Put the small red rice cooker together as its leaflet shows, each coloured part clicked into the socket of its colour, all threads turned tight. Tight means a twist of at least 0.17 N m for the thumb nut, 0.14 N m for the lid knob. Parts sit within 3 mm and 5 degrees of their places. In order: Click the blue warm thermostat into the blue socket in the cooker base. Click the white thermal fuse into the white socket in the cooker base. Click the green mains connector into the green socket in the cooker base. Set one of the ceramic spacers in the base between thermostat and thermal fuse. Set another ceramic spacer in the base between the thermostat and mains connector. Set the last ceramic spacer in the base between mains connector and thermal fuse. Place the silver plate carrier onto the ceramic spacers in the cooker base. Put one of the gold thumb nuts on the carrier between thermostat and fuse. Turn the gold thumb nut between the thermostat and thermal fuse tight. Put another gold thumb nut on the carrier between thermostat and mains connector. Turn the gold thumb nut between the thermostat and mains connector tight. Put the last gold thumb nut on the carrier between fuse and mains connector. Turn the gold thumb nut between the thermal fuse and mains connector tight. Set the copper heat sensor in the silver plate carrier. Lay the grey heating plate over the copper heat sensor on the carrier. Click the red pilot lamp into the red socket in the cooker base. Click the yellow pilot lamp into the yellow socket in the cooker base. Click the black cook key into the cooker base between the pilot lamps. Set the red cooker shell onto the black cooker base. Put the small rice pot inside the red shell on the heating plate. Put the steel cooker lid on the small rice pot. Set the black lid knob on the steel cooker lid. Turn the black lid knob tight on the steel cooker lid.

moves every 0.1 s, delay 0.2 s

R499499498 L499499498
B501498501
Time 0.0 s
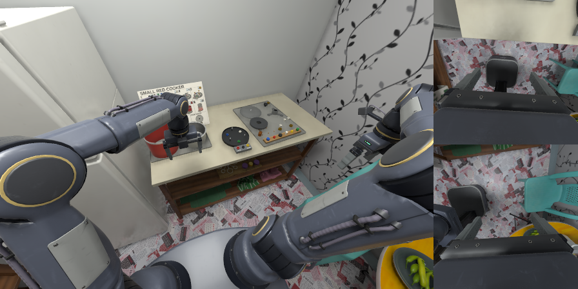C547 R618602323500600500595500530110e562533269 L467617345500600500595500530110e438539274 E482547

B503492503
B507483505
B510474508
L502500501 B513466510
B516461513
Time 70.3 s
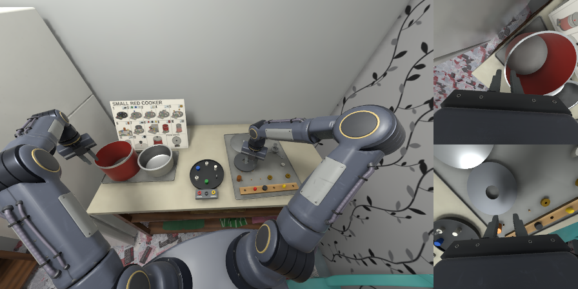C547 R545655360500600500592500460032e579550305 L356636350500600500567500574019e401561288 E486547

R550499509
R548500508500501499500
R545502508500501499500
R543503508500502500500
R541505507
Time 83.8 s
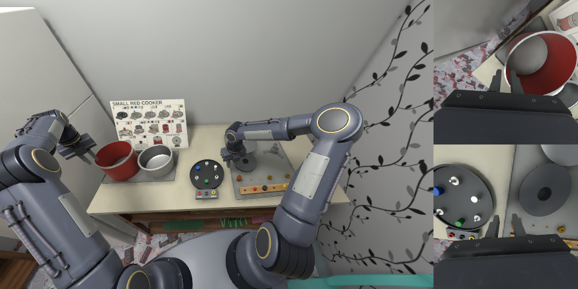C547 R521655359500600500596500529028e573556317 L356636350500600500567500574019e401561288 E486547

R547498525500512500500
R548499525500513499500
R547499524500512499500
R546499524500512500500e512512503
R547499525501512500500e513514505
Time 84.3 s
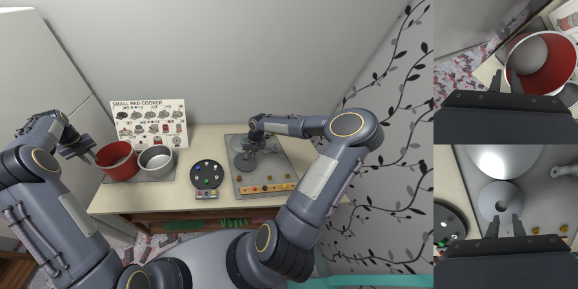C547 R546655373500600500600500505028e581558313 L356636350500600500567500574019e401561288 E486547

R546499524501512500500e511515507
R543499523500511499500
R542501522500511499500
R539503521501511500500
R536506519501510500500
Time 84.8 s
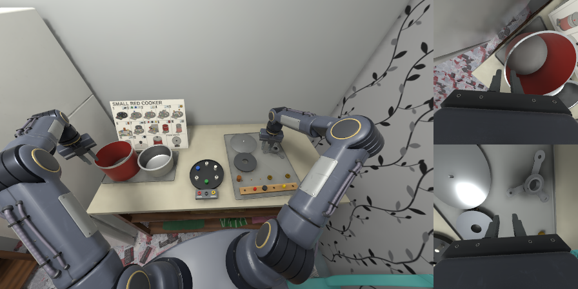C547 R571655386500600500599500483028e587565316 L355636350500600500567500574019e400561288 E486547

R533509516500508500500
R523511511500506500500
R511512506
R504508502501501499500
R502505500
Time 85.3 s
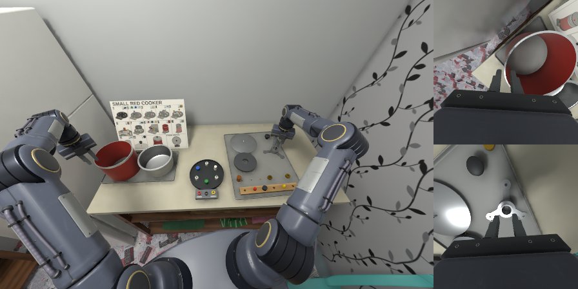C547 R589659396499600499594501467028e589575322 L355636350500600500567500574019e400561288 E486547

hold
hold
hold
hold
hold
R499498499
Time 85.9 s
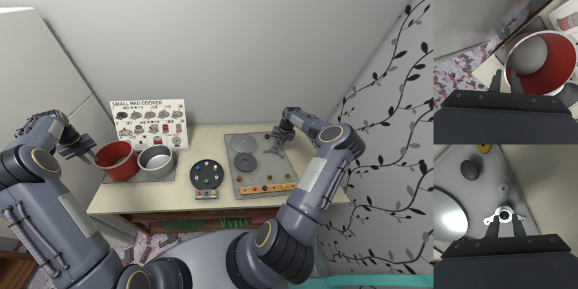C547 R591662397500600500594500466028e589576323 L355636350500600500567500574019e401561288 E486547

hold
R499499499
hold
hold
R500499499500500500534
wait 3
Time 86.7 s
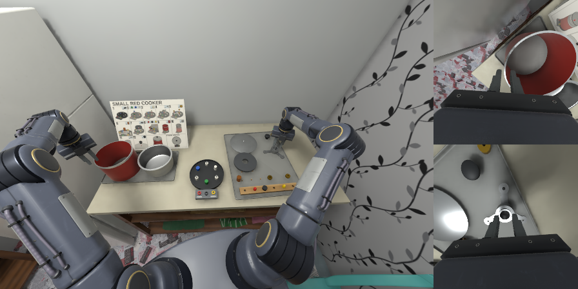C547 R590662397500600500594500466028e589576323 L355636350500600500567500574019e401561288 E486547

hold
hold
hold
R499504499
R497510498
R497515498
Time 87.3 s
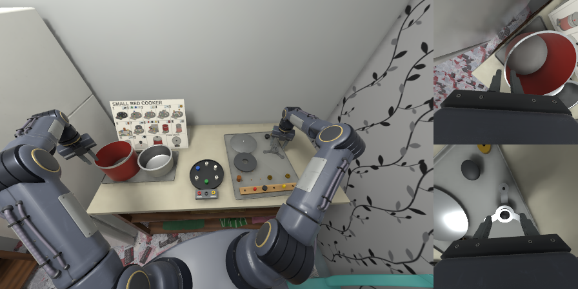C547 R590662397500600500594500466062e589576323 L355636350500600500567500574019e401561288 E486547

R499516499e503511504
R500515499
R500513499
R500507499
hold
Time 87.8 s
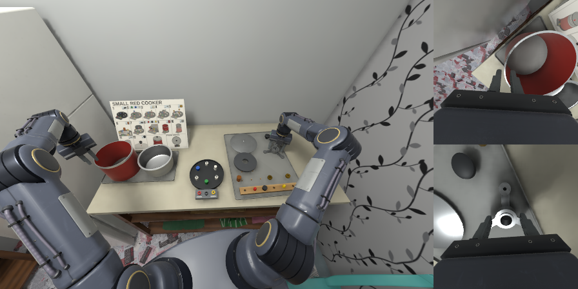C547 R589670397500600500594500466062e590580324 L355636350500600500567500574019e400561288 E486547

R500499499
hold
R500499499500500500460
R500499499500500500460
R500499499500500500460
hold
R499499499500500500460
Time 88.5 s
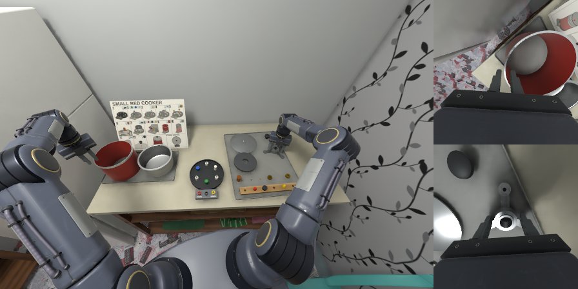C547 R590671396500600500594500466058e590581324 L355636350500600500567500574019e401561288 E486547

R499499499500500500490
R500499499500500500490
R500494499500500500490
R500488499
R496481498
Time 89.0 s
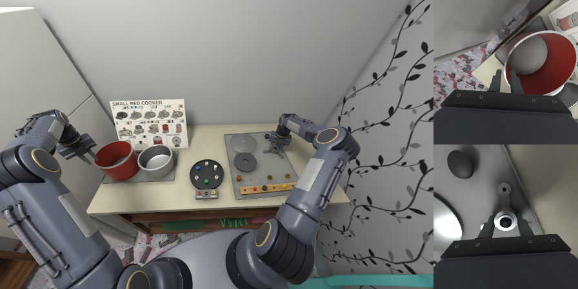C547 R589671396500600500594500466048e590581325 L355636350500600500567500574019e401561288 E486547

R491475495500499500500
R479474490500498500500
R467476485500496500500
R458481482500495500500
R455487481500495500500e491482492
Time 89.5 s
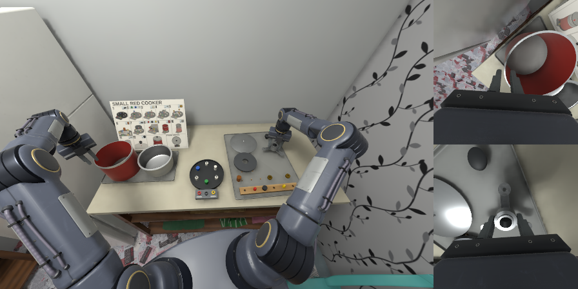C547 R583661394500600500595500468048e588574321 L355636350500600500567500574019e400561288 E486547

R453492480500494500500e491486495
R451493479500494500500e489487497
R451494479500494501500
R451496479500494501500
R450496479500494500500
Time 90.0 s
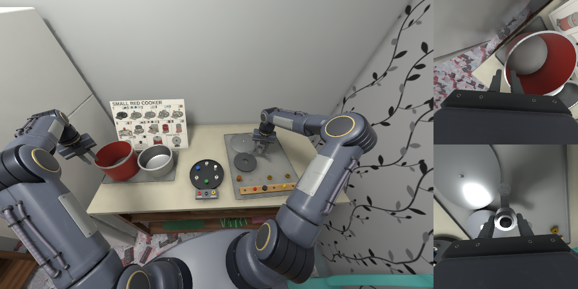C547 R558655383501600500598500478048e583563317 L356636350500600500567500574019e401561288 E486547

R451496479499494500500
R452495479500495500500
R451495479500495501500e484497506
R450495479500494501500e483499508
R451496479500494500500e480500510
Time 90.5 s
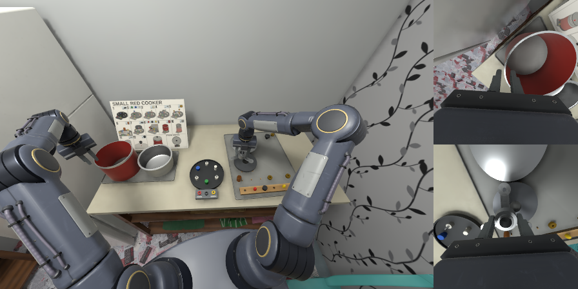C547 R530653372501600500599500489048e574557318 L356636350500600500567500574019e401561288 E486547

R452496480500494500500
R453497480500494500500
R455498480500495500500
R458500481500495501500
R461503483500495501500
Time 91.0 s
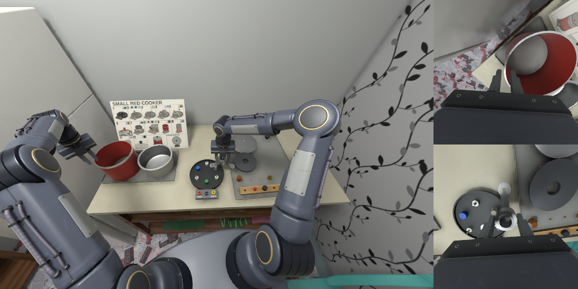C547 R504652362501600500600499500048e563557322 L356636350500600500567500574019e401561288 E486547

R464507484500496500500e477509513
R475511489500497500500
R488513494
R496509497
R500503499
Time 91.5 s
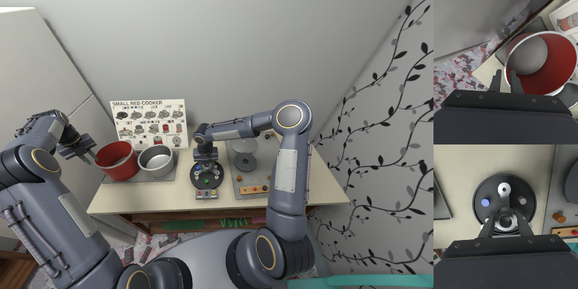C547 R486656354501600500600499508048e551560328 L356636350500600500567500574019e401561288 E486547

hold
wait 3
R502499500
hold
hold
hold
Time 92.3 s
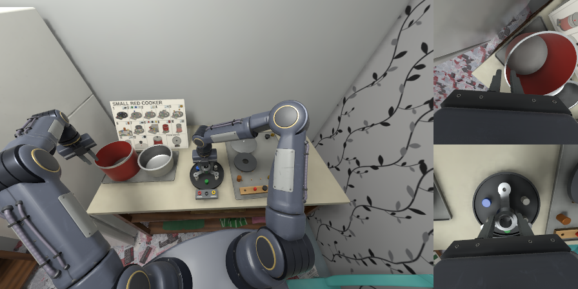C547 R485658354500600500600500508048e549561329 L356636350500600500567500574019e401561288 E486547

R501499499
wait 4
R501500499
R501502499
R501503499
R501503499
R501504499
R501504499
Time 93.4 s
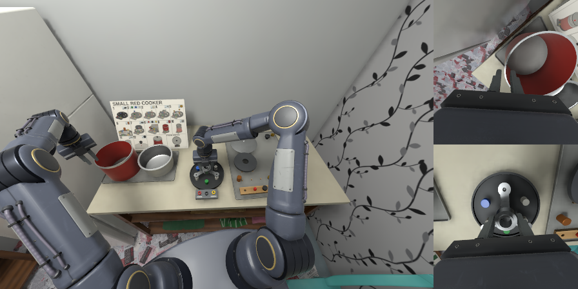C547 R486659354500600500600500508048e549561329 L356636350500600500567500574019e401561288 E486547

R501504499
R501504499
R501504499
R500504500
R500504500
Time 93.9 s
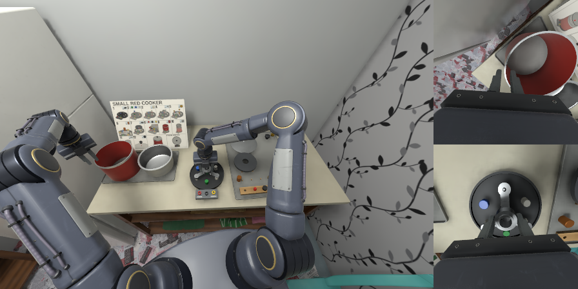C547 R486661354500600500600500508048e549562330 L356636350500600500567500574019e401561288 E486547

hold
R501500499
hold
R501500498
R501500499
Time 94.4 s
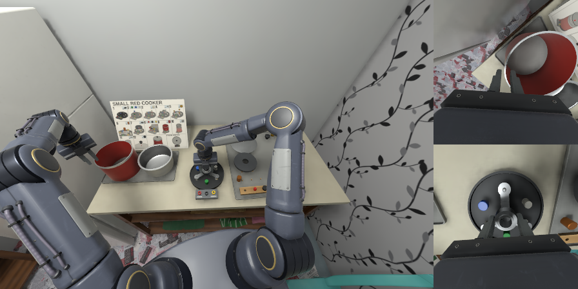C547 R486664354500600500600500508048e548563331 L356636350500600500567500574019e401561288 E486547

hold
R501500500
R501501499
R501501499
hold
hold
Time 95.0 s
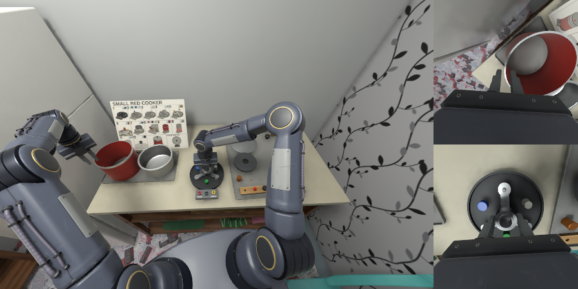C547 R486664354500600500600500508048e548563331 L356636350500600500567500574019e401561288 E486547

hold
R501500499500500500510
hold
hold
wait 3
R500499500
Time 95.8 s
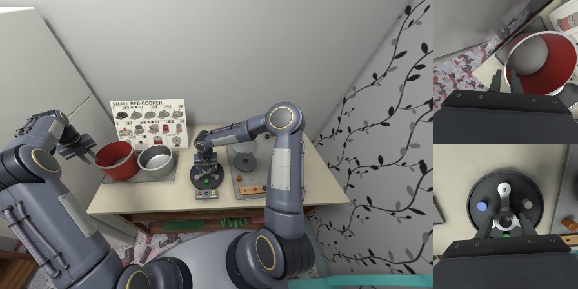C547 R486665354500600500600500508058e548563331 L356636350500600500567500574019e401561288 E486547

R500492500
R501482499
R512476498
R527474498
R540481497500501500500e532486481
R547490496500502500500e534488480
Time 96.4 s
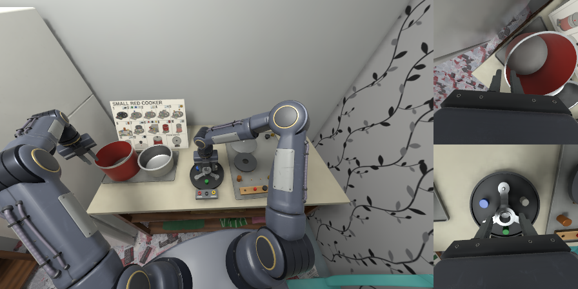C547 R486660354500600500600500508058e551560328 L356636350500600500567500574019e401561288 E486547

R552496496500502500500e533489477
R553498496500502500500e531489475
R554499496500502500500
R554500496500502500500
R554501496500502500500
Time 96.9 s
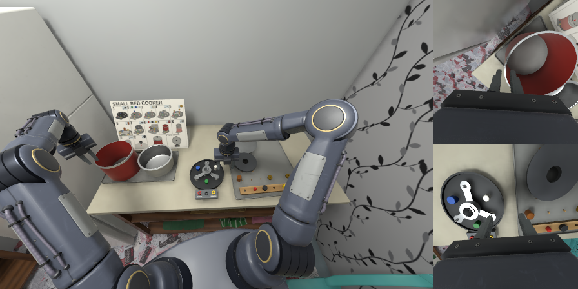C547 R513653352500600500600500505058e568552315 L356636350500600500567500574019e401561288 E486547

R555501496499502499500
R554501496500502499500
R552502496500502500500
R550503496500502500500
R547504497e511500486
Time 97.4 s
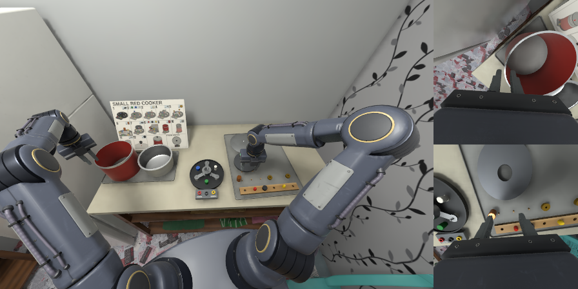C547 R542654351500600500600500501058e579547300 L356636350500600500567500574019e401561288 E486547

R544507497500502500500e511502490
R539510497e510504495
R527512497500501499500
R514513498
R506510499
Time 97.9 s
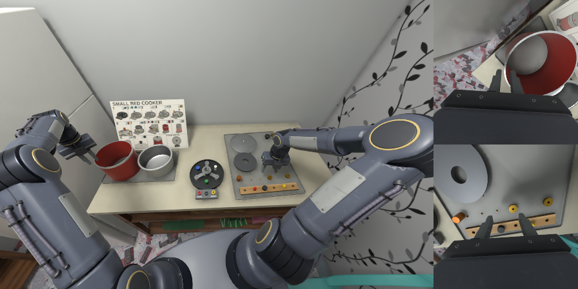C547 R567657349499600500600501498058e584547293 L355636350500600500567500574019e401561288 E486547

R502505499
R501502499
hold
hold
hold
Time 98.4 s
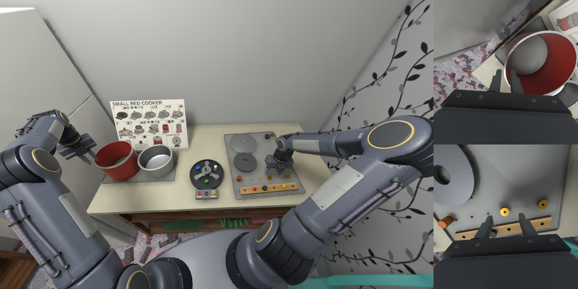C547 R571662349500600500600500497058e586549294 L356636350500600500567500574019e401561288 E486547

hold
hold
R499499499
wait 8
R500506499500500500481
R499513499
R499518499
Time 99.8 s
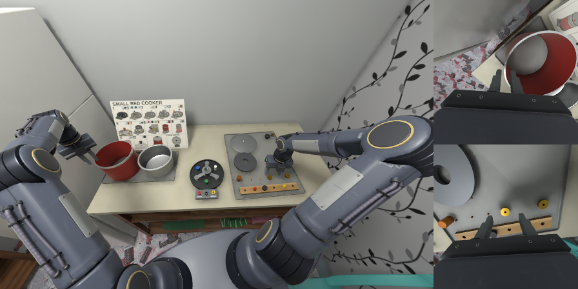C547 R571662349500600500600500497058e586549294 L355636350500600500567500574019e401561288 E486547

R500519499
R500516499
R500513498
R500507498
R500502499
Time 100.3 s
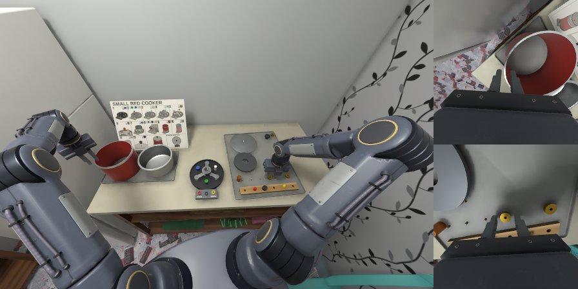C547 R570671349500600500600500497039e588553300 L355636350500600500567500574019e400561288 E486547

hold
hold
R500499499500500500462
hold
hold
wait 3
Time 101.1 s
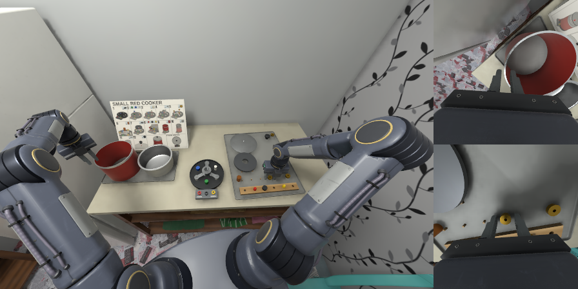C547 R570673348500600500600500497032e588554301 L355636350500600500567500574019e401561288 E486547

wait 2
R500497500
R500491500
R497485500501498500500
R493481500500494500500
R484479503500486500500
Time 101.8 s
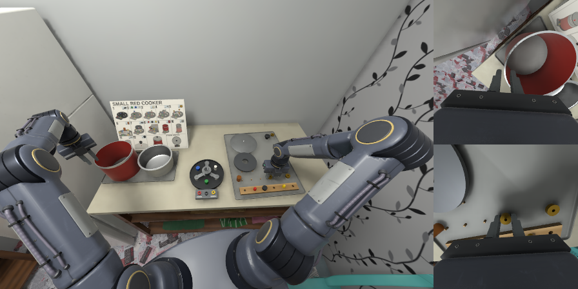C547 R570671349500600500600500497024e588553300 L355636350500600500567500574019e400561288 E486547

R473480506500477500500
R465484508500471500500e498502507
R462488508500469500500
R462491508500468501500
R462493509500468501500
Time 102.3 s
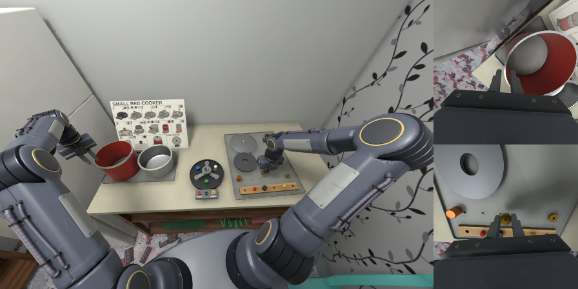C547 R559661351501600500596499529024e585550299 L356636350500600500567500574019e401561288 E486547

R462494509500469500500
R462495508500469500500
R462495508500468500500
R463495508501469500500e492515524
R462495508501469501500
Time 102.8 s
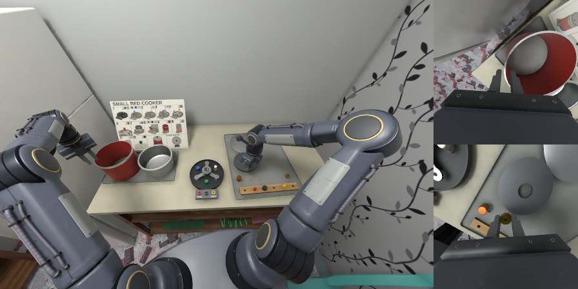C547 R541658356500600500567500574024e582555309 L356636350500600500567500574019e401561288 E486547

R462496508500468501500
R463496508500469500500
R462495508500469500500
R463495508501469500500
R464496508501469500500
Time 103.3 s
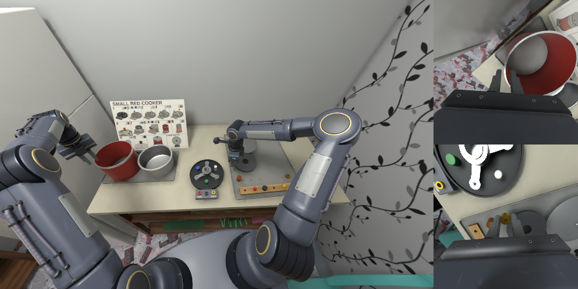C547 R518656361500600500507500600024e576563322 L356636350500600500567500574019e401561288 E486547

R463498508500469500500e478520523
R463499509500469500500e476522522
R464501508500470501500e474520520
R465504507501471501500e473520518
R472509506501476500500
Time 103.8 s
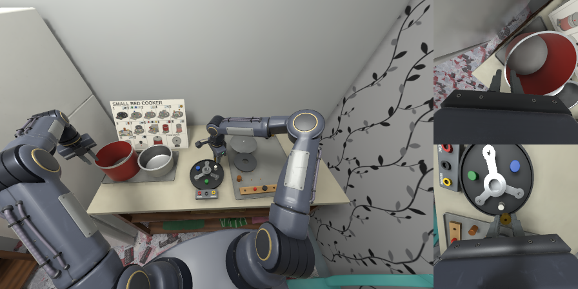C547 R497654366501600500450500587024e564572333 L356636350500600500567500574019e401561288 E486547

R484513503500486500500
R495511501500494501500
hold
R501500499
hold
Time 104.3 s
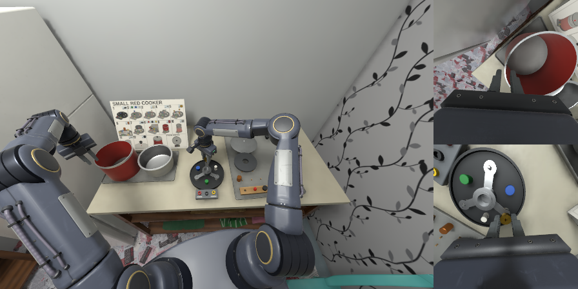C547 R485659369500600500423500564024e555580340 L356636350500600500567500574019e401561288 E486547

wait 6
R501500500
R501502500
R502504500
R502504500
R501504500
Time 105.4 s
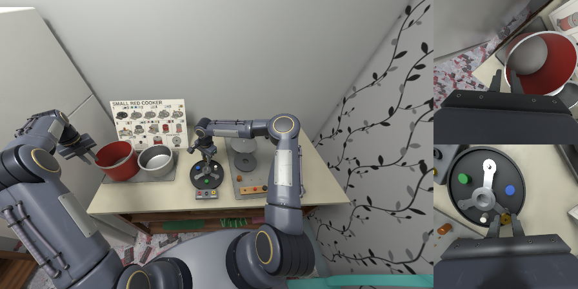C547 R485660369500600500423500564024e555580340 L356636350500600500567500574019e401561288 E486547

R501504499
R501504499
R501504499
R500504499
hold
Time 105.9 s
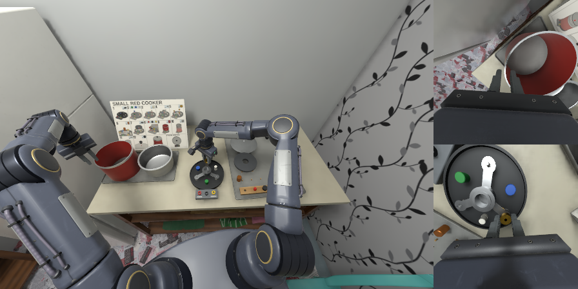C547 R486663369500600500423500564024e555581340 L356636350500600500567500574019e401561288 E486547

R501499499
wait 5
R500499499500500500504
hold
R500499499500502500500
R500499499500520500500
R500499499500542500500
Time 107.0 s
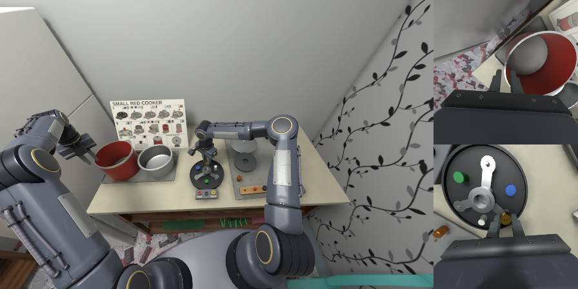C547 R485664369500600500423500564024e555582341 L356636350500600500567500574019e401561288 E486547

R500499499500551500500e493492497
R500499500500553500500
R500499500500541500500
R500499500500527500500
R500499500500519500500
